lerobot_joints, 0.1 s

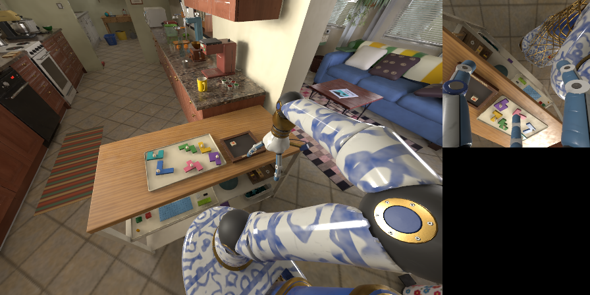R joints -21 -34 -65 123 -32 76 -120, 176 -273 237, 0 0 -100, 0 100 0, 142, tips 0 -82 147, 71 41 147, -71 41 147. Torso joints 490. Base. Camera 3 103 713, 54 -41 -74, -61 -80 0
{"j1.pos": -21.5, "j2.pos": -34.1, "j3.pos": -64.6, "j4.pos": 122.6, "j5.pos": -31.5, "j6.pos": 75.9, "j7.pos": -120.2, "grip.pos": 100, "thumb_x.pos": 0.0, "thumb_y.pos": -81.8, "thumb_z.pos": 146.7, "index_x.pos": 70.7, "index_y.pos": 40.8, "index_z.pos": 146.7, "middle_x.pos": -70.7, "middle_y.pos": 40.8, "middle_z.pos": 146.7, "t1.pos": 489.7, "forward.pos": 0.0, "left.pos": 0.0, "turn_left.pos": 0.0}

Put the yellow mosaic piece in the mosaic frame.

{"j1.pos": -21.1, "j2.pos": -34.3, "j3.pos": -64.3, "j4.pos": 122.8, "j5.pos": -31.6, "j6.pos": 75.9, "j7.pos": -120.2, "grip.pos": 100, "thumb_x.pos": 0.0, "thumb_y.pos": -81.8, "thumb_z.pos": 146.7, "index_x.pos": 70.7, "index_y.pos": 40.8, "index_z.pos": 146.8, "middle_x.pos": -70.7, "middle_y.pos": 40.8, "middle_z.pos": 146.8, "t1.pos": 489.7, "forward.pos": 21.2, "left.pos": -33.6, "turn_left.pos": 0.0}
